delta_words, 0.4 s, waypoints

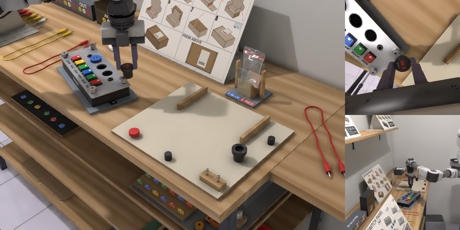R -150 620 1068, -1 100 -1, 100 1 2, 34. Base. Camera 736, -2 60 80, 100 4 0

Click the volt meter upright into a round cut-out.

R left 77 down 2 away 89 ccw 24 close 10
